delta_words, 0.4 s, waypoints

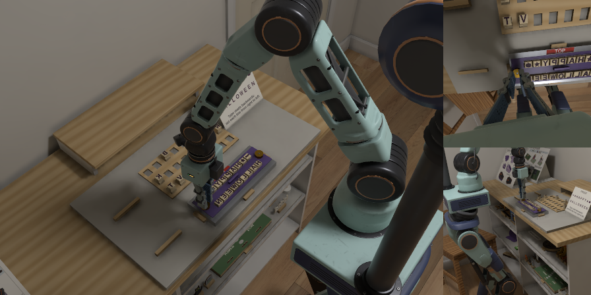R -63 1015 705, 0 100 0, 52 0 85, 13. Base. Camera 1095, -1 76 66, 100 2 0

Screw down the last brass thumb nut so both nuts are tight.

R down 1 ccw 55 B500500500
